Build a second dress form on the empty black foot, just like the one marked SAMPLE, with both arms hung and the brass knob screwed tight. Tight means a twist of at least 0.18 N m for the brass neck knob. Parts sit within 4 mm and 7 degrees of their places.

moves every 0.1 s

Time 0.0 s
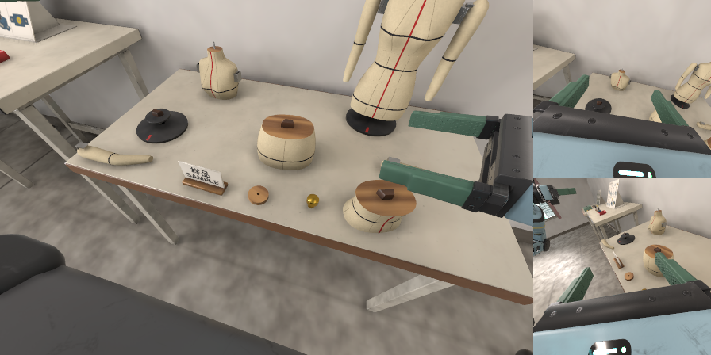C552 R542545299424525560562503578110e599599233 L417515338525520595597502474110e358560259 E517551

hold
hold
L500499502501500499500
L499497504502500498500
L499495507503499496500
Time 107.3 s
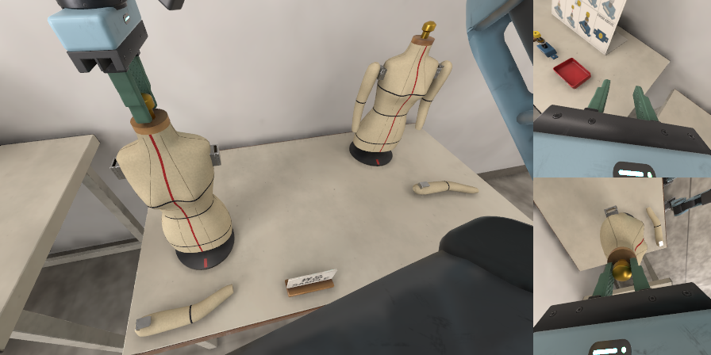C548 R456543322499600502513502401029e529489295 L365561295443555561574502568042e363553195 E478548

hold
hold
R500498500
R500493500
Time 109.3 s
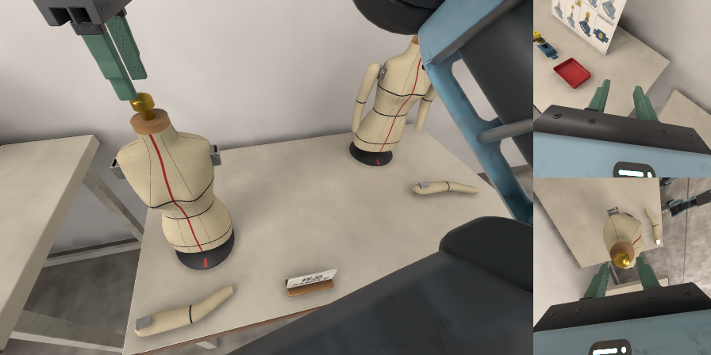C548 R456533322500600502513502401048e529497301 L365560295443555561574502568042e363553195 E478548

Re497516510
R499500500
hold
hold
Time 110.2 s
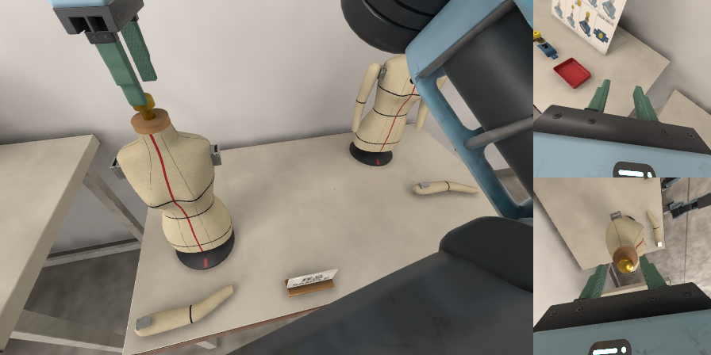C548 R460536325502600502513501401060e531501305 L365561295443555561574502568042e363553195 E478548

R529524522501500495500e522501511
R533529525501501494500e524502511
R536529526501501493500
R538531526501500493500
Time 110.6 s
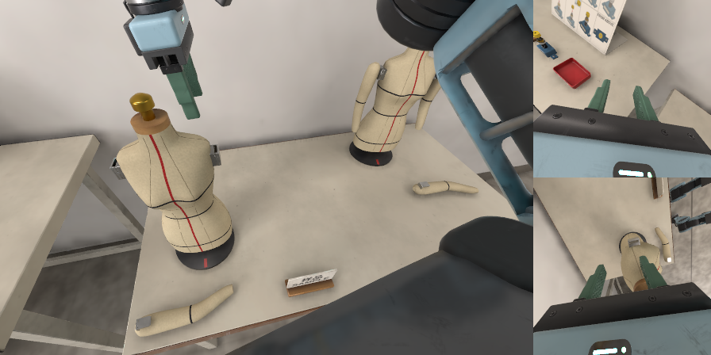C548 R474548335511599503513501401060e541503310 L365561295443555561574502568042e363553195 E478548

R539531526501500493500
R540530524501500493500
R541530523501500493500
R541530521501500493500
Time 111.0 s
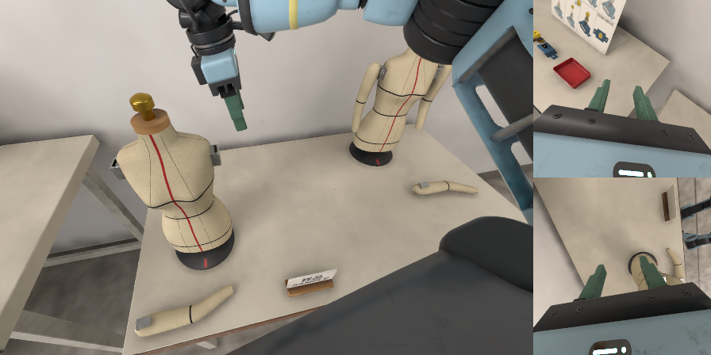C548 R491561345521598504513501401060e552508316 L365561295443555561574502568042e363553195 E478548

R541530521501500493500
R542530519501500493500
R544529517501500493500
R546528515501500493500
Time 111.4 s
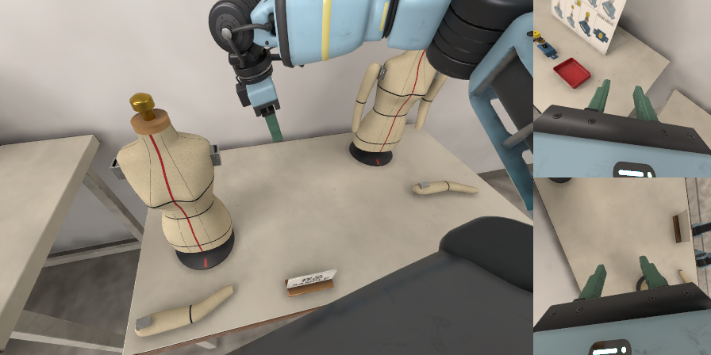C548 R510574353531595505513501401060e563513319 L365561295443555561574502568042e363553195 E478548

R546527512501500493500e525509503
R547527510501500492500e524507501
R548526509501500493500e528511501
R548525507501500493500e529515501
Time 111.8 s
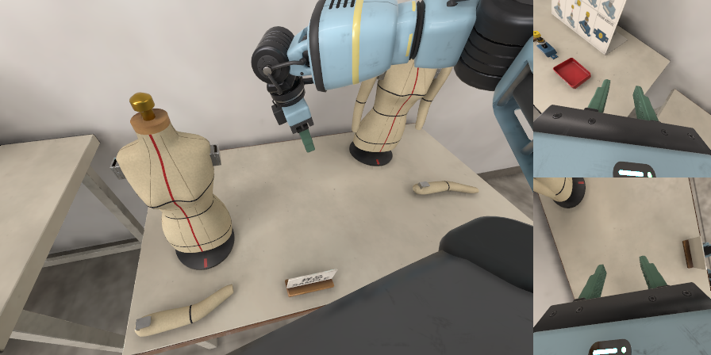C548 R530586357541591506513501401060e574518319 L365561295443555561574502568042e363553195 E478548

R549524505501500493500e530512498
R550524503500500494500e528510497
R550522503501500494500
R550521502501500494500
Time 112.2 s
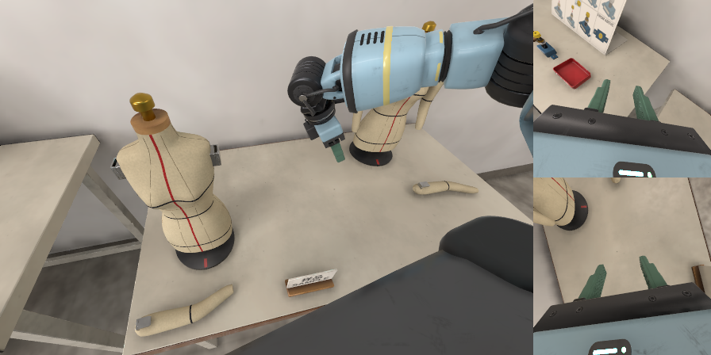C548 R551596359549587507513501401060e587522318 L365561295443555561574502568042e363553195 E478548

R551523501500500494500e531516493
R551521501501500495500e533518491
R551520501501500495500e531517490
R551519501501500495500e530517488
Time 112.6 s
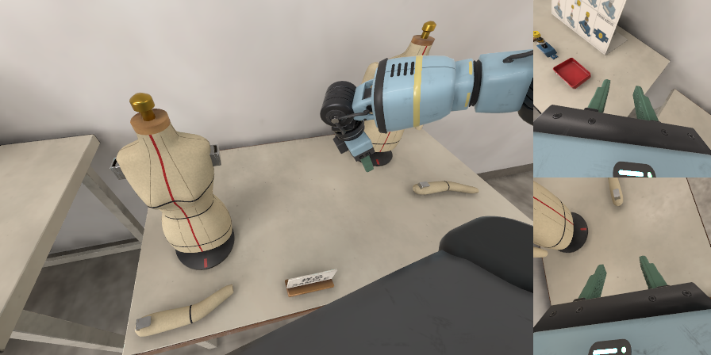C548 R571604359555583508513501401060e601529314 L365561295443555561574502568042e363553195 E478548

R550520502501500495500e529522487 Le500503500
R551520503501500495500e527520486
R552519505501500495500e525520485
R552520505501500495500
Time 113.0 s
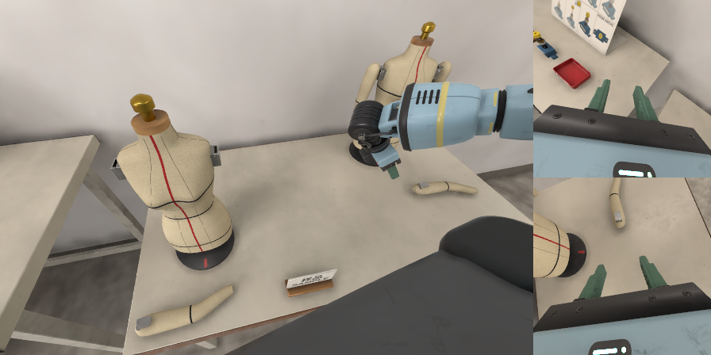C548 R595614360562578509513500401060e612538308 L365561295443555561574502568042e363553195 E478548

R552519505501500495500
R550518507501500496500e516513487
R550519507500500496500
R551520508501500496500
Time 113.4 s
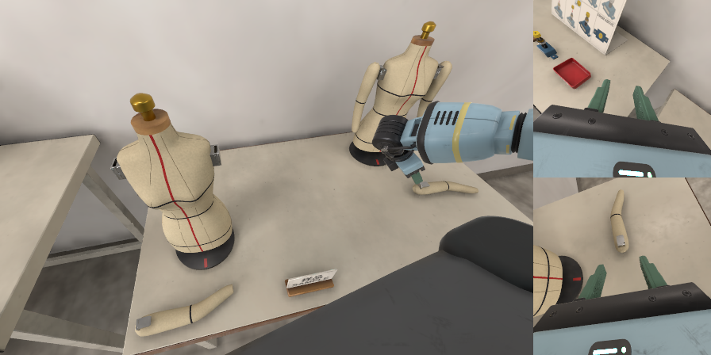C548 R618622362567574508513500401060e619544302 L365561295443555561574502568042e363553195 E478548

R549519509501500496500
R542518508501500497500
R533516507501500498500
R522514504
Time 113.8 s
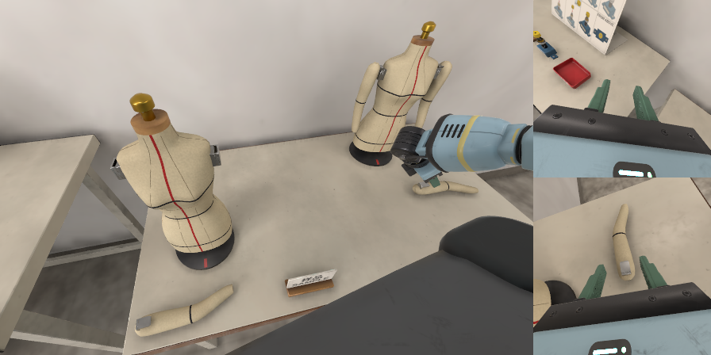C548 R635629365570571509513500401060e620548301 L365561295443555561574502568042e363553195 E478548

R512512503
R505508501
Re501504499
hold
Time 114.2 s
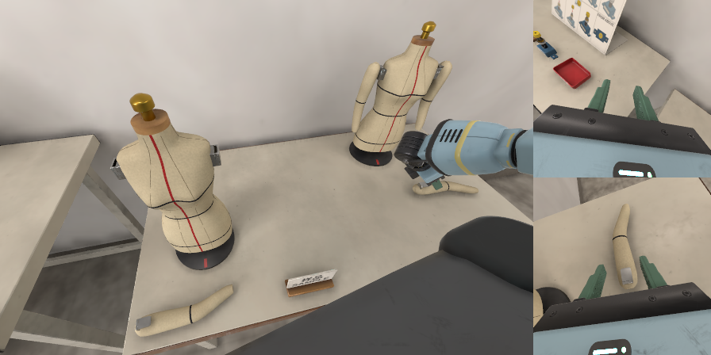C548 R639633366570571509513500401060e620550301 L365561295443555561574502568042e363553195 E478548

hold
R502505501
R504512501
R506518500500499499500
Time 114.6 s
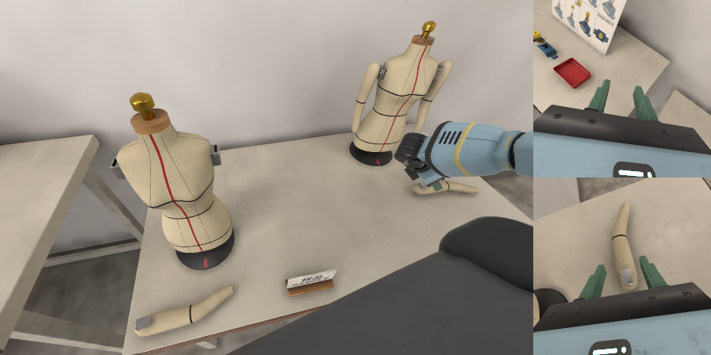C548 R640635366570571509513500401060e620551301 L365560295443555561574502568042e363553195 E478548

R507522500
R507522501
R506519501
R504513501
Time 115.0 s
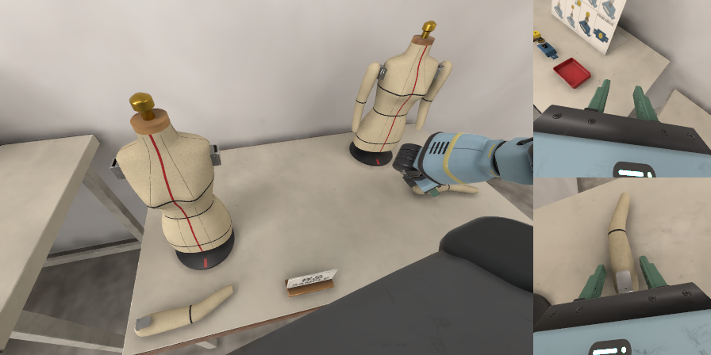C548 R643643366571570510514500401060e616556303 L365561295443555561574502568042e363553195 E478548

R502508500
R501504500
hold
hold
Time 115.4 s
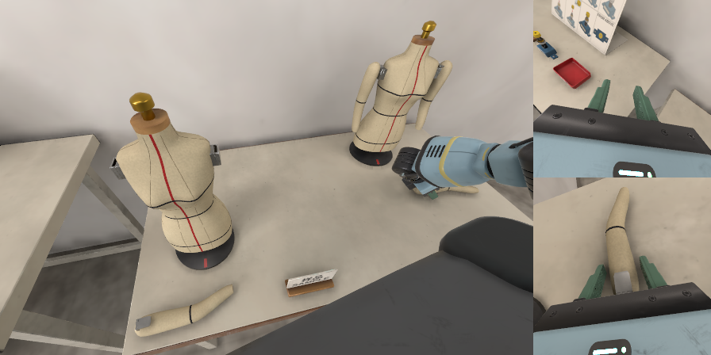C548 R644647366571570510514500401060e615557304 L365561295443555561574502568042e363553195 E478548

R500500500500500500460
R500500500500500500460
R500500500500500500460
R500500500500500500460
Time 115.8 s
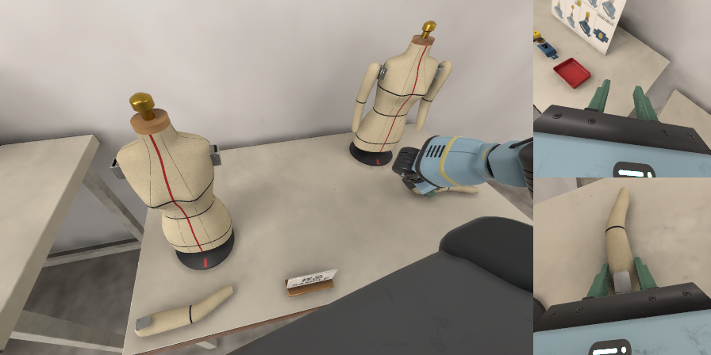C548 R644647366571570510514500401041e615557304 L365561295443555561574502568042e363553195 E478548

R500500500500500500490
R500500500500500500490
R500500500500500500490
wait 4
R499493500 L508499500498503499518
R496486499 L516498500496507497500e500495502
R489479495498501502500 L524497501494510495500e499494504
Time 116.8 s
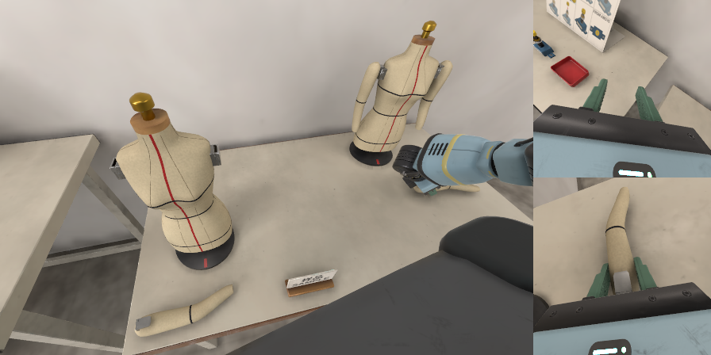C548 R643644366571570510514500401041e617555303 L368560295447558562577503564058e363553195 E478548

R482475489497502504500 L530497501492512494500
R472473482495503508500 L536498500491514493500
R464473475493505511500 L540498500491515493500
R460474471492506513500 L544500500490515493500
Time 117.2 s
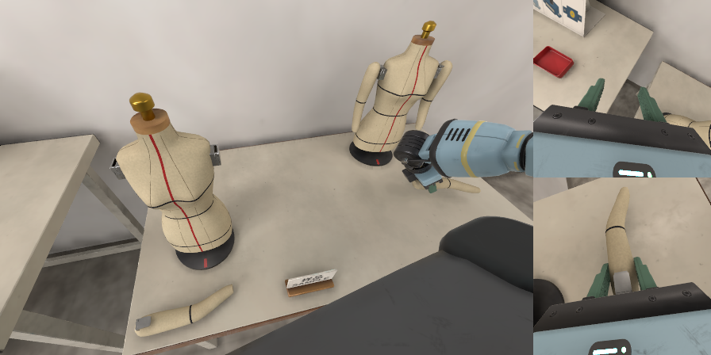C548 R632633359563578502510495401041e623549298 L383559295465570562588502547060e363551200 E478548

R458474471491506514500 L547502500490515493500
R457475471491506514500e508488492 L550504499490515492500
R456475471491506514500 L553506498490516492500
R455476472490506514500 L556509497491515493500
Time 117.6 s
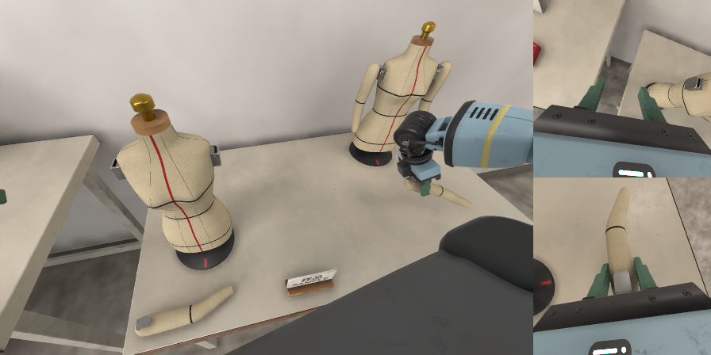C548 R616624349548587490504487401041e627544294 L401560294484580558596499529060e365553212 E478548

R454477472490506514500 L558512497491515493500
R452477473490506515500 L558513497491514494500
R452479473490506515500 L557514497491513494500e512499534
R450480474490506515500 L558516496492513494500e512495531
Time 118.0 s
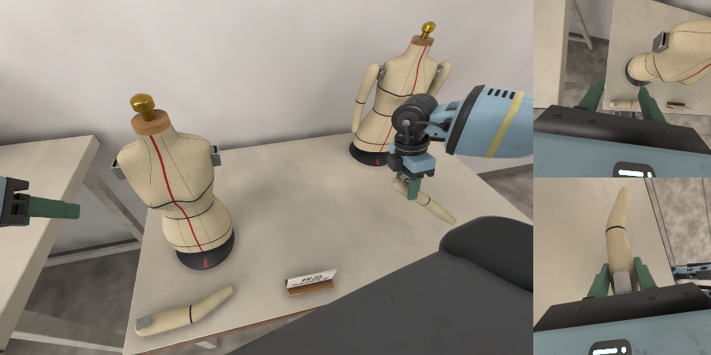C548 R593613336524593473500472404041e628543293 L429566292505589546599492506060e370555227 E478548

R450481474490507515500 L556518495492512494500e515501531
R448482475490507516500 L556520495492512494500
R448485475490506516500 L555520495492512494500
R448487476490506516500e494497507 L554522494492513494500
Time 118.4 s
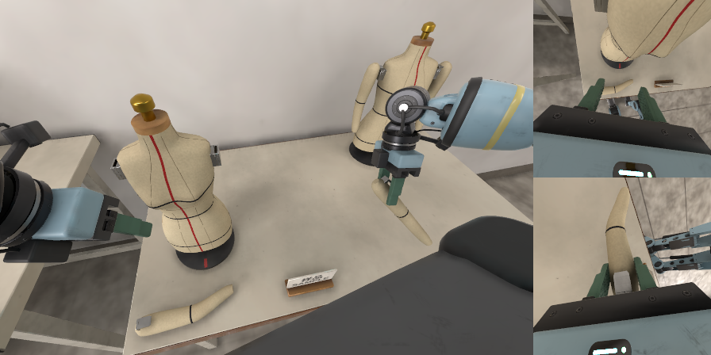C548 R572605325500591459499459409041e626542295 L453574289519592533598484489060e379557241 E478548

R449488476490507516500 L553523493492513494500
R449490476490507516500 L552525492492513494500
R449493476490507516500 L551527491491514494500
R449494476490507516500 L547528490491515493500
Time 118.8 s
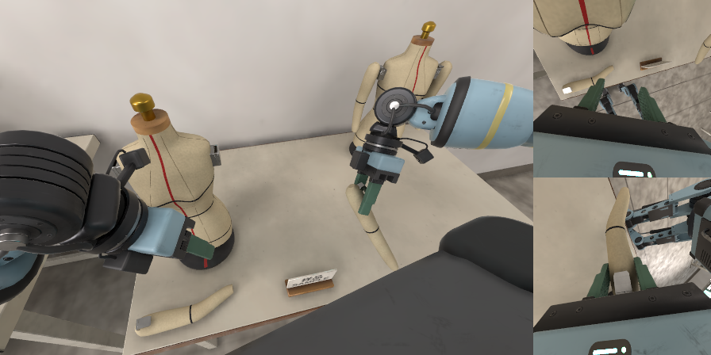C548 R550601316476582449501448415041e624542298 L475585285532594516592473473060e391566253 E478548

R450495476490507516500 L543528490491515493500
R450497475490507516500e493506507 L535527490492513494500
R451499475490507516500e491508508 L527524492494509496500
R451500475490507516500e489511509 L517520495497505497500
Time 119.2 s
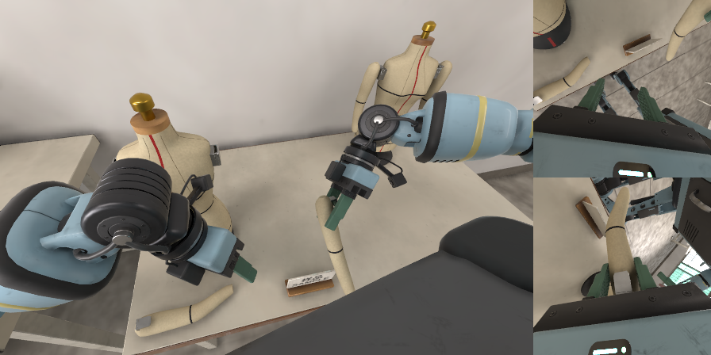C548 R529600305453567442507437422041e620545301 L491596280540592498584462460060e401575256 E478548

R451501474490507516500 L509515498
R452502474490507516500 L504509500
R453503475490507516500 L502503500500500500500
R459503478492506514500 L500500500
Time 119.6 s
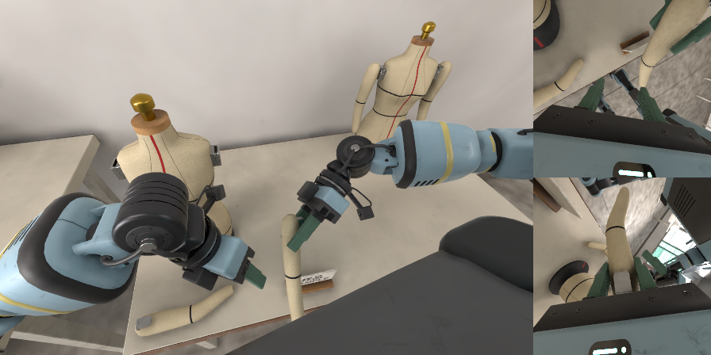C548 R511600296437548439514430430041e615553305 L494600280541591497582461459060e402578256 E478548

R467502482493505511500
R476502487495504508500
R483502491496503506500
R491501496
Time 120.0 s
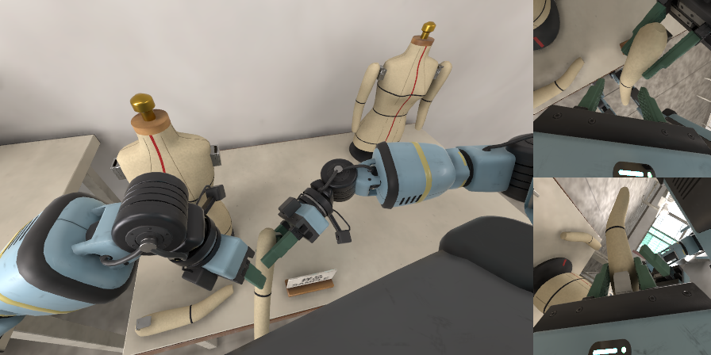C548 R498601289427532440521427435041e610560307 L494600280541591496582461459060e402578256 E478548

R497500499
hold
hold
L507506499
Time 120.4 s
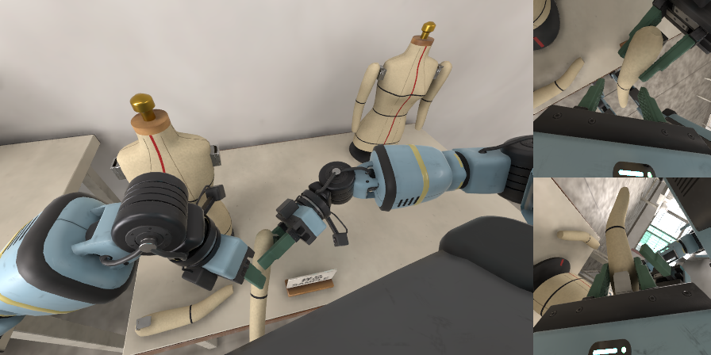C548 R497601288426531440522427435041e610560307 L494600280541591497582461459060e402578256 E478548

L514513498501501500500
L516520497
L514523498
L510521499
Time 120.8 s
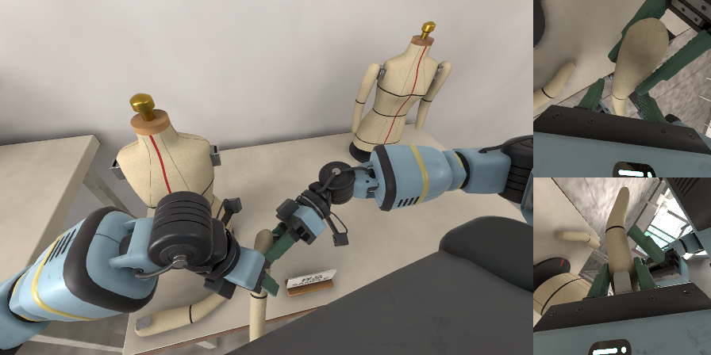C548 R497602288426531440522427435041e609560307 L499608279541591497582461458060e406582256 E478548

L506514500
L503506500
hold
hold
L500500500500500500460
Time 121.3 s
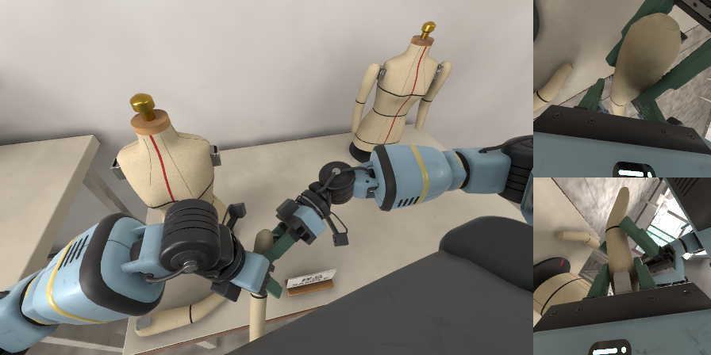C548 R497601288426531440522427435041e610560307 L501611279541591497582461458060e408584256 E478548

L500500500500500500460
L500500500500500500460
L500500500500500500461
hold
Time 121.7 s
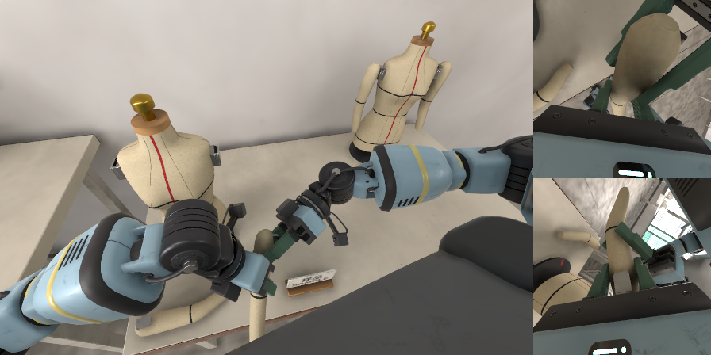C548 R497602288426531440521427435041e610560307 L501611279541591497582461458035e408584256 E478548

hold
hold
hold
R500500500500500500515
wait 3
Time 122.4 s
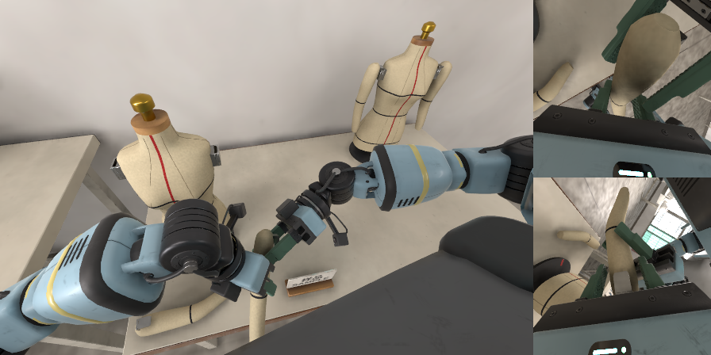C548 R497602288426531440521427435056e610560307 L501611279541591497582461458035e408584256 E478548

R502499502 L495501497
R506497505 L487503492
R512494510 L476502491503500499500
R517492515 L464498496506500499500
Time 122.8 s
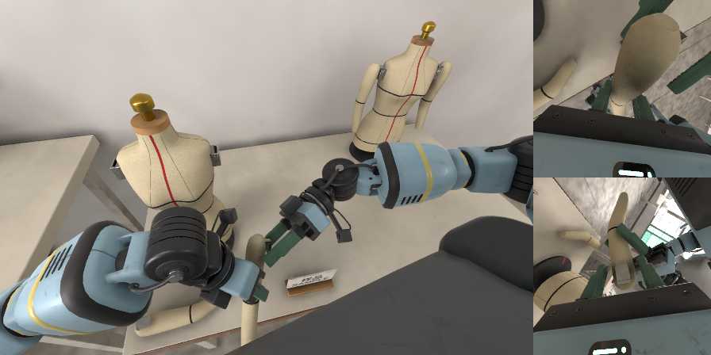C548 R500600291426531440521427435056e612559306 L496612277542591499582462457035e402584251 E478548

R518491515 L456493501508500500500
R514493512 L453490503509500500500e459485468
R509496507 L451486505510500499500e459482465
L451482507511500499500e462481462
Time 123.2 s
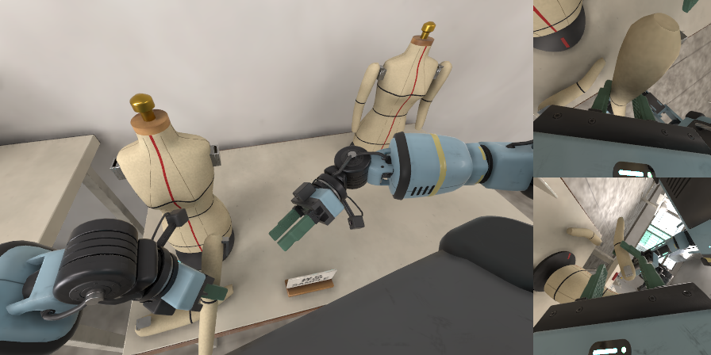C548 R506597296426531440521427435056e616557303 L476608278543590511582467453035e385579238 E478548

L453479509511499499500
L456476512511499499500
L457473515512500499500
R500500501 L459471517513500500500
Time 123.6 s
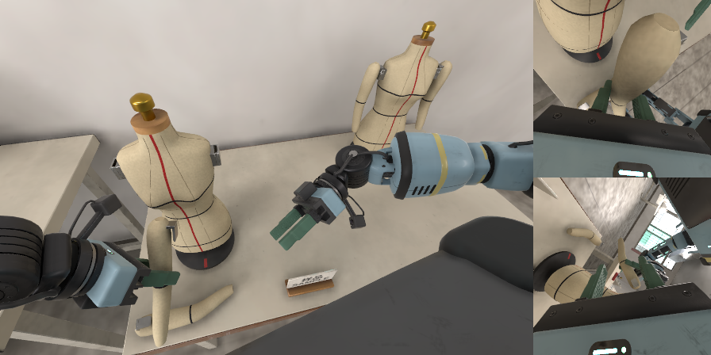C548 R506597296426531440521427435056e616557303 L456598284544586526581474448035e372570222 E478548

L461470520513499499500
L462469524514499499500
L465471529516499499500
L469474533518499499500
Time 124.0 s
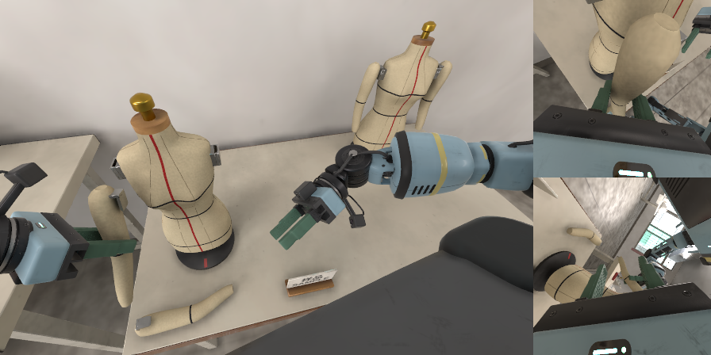C548 R506597296426531440521427435056e616557303 L440585294545577544582484444035e367564212 E478548

L473479535518499499500
L476484537518499499500e499500495
L482491536516499499500
L490497532513499499500
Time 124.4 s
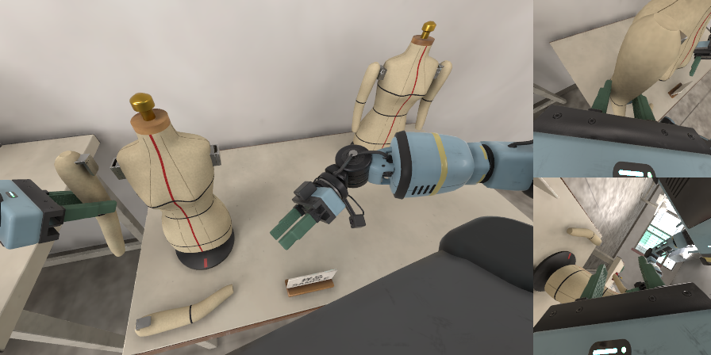C548 R506597296426531440521427435056e616557303 L431578310546563563582497443035e367564210 E478548

L498502526509499499500
L504505518
L505506510
hold
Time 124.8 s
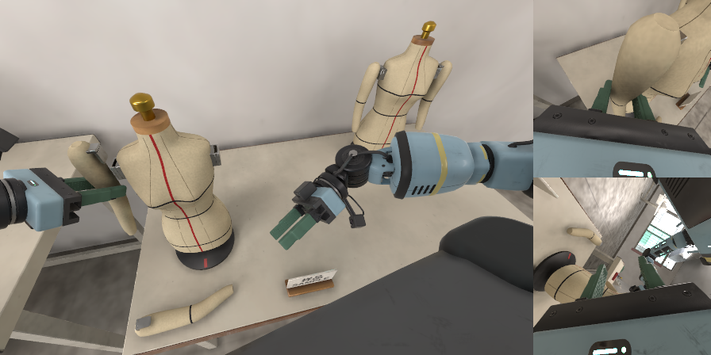C548 R506597296426531440521427435056e616557303 L431580318546557568583500444035e369568214 E478548

hold
hold
hold
L501501500
L502502502
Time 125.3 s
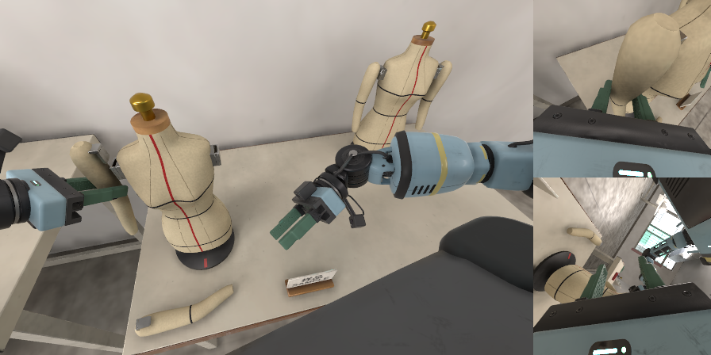C548 R506597296426531440521427435056e616557303 L431580318546557568583500444035e369568215 E478548

L503502503
L503502504500501501500
L503503503
L501503501500500500500
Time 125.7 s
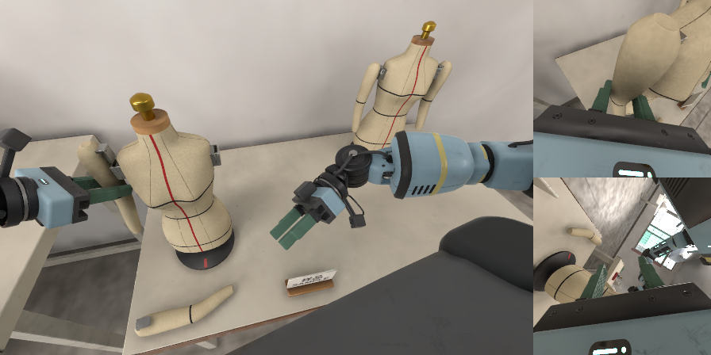C548 R506597296426531440521427435056e616557303 L432581319546557568582501443035e370569216 E478548

L500503500
L499503500
L500503500
L500502500
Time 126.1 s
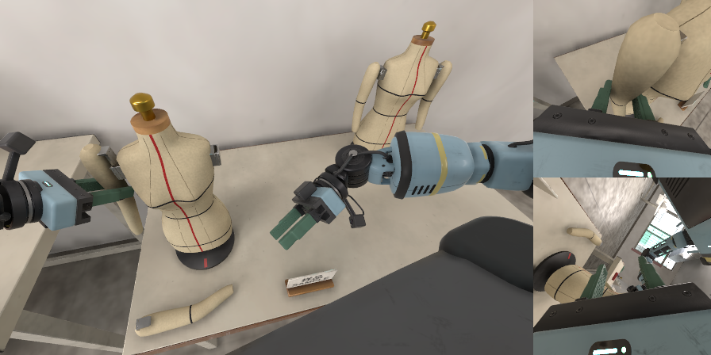C548 R506597296426531440521427435056e616557303 L433582320546557568582501443035e370570216 E478548

L500503500
L500505500
L500506500
L500506500
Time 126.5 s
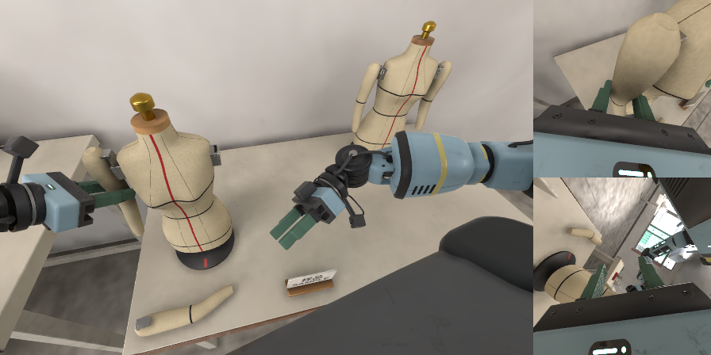C548 R506597296426531440521427435056e616557303 L433584320546557568582501443035e370570216 E478548

L500506500
L501506500
L501505500
L500506500
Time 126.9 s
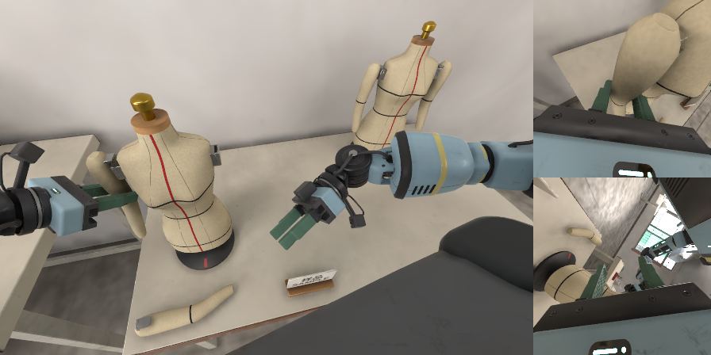C548 R506597296426531440521427435056e616557303 L433586320546557568582500443035e371571215 E478548

L500506500
L501504500
hold
L500501500
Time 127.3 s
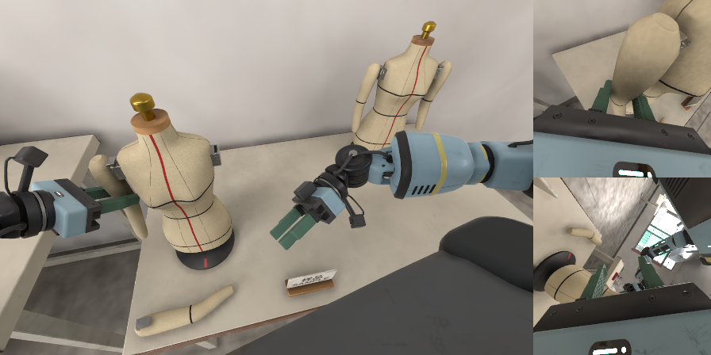C548 R506597296426531440521427435056e616557303 L433588320546557568582500443035e371572215 E478548

L500501500
hold
L500501500500500501519
hold
hold
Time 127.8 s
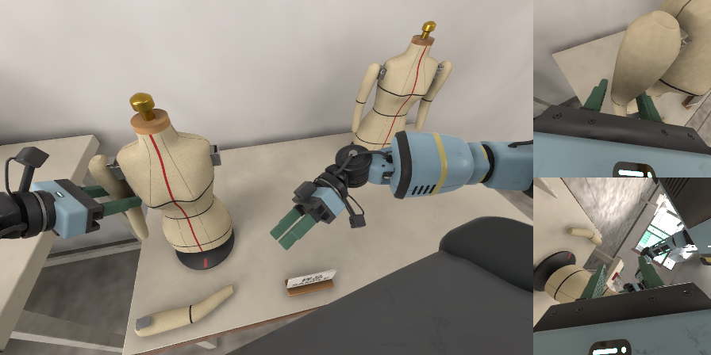C548 R506597296426531440521427435056e616557303 L433589320546557568582501443054e371572215 E478548

hold
L498499497
L495497493
L492496485
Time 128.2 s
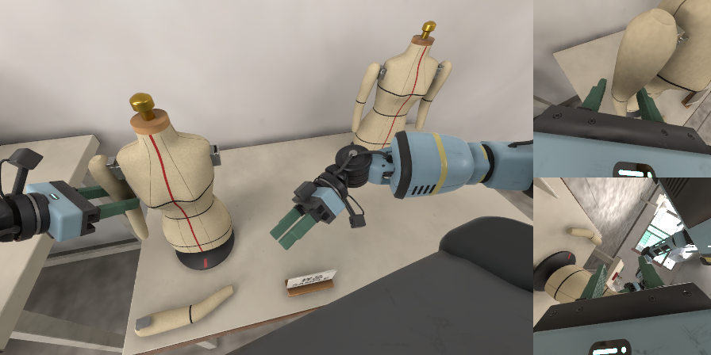C548 R506597296426531440521427435056e616557303 L432588318546557568582501443054e370571213 E478548

L489496477500501500500
L494505471499504501506
L506519466498507502500
L516531465498510503500
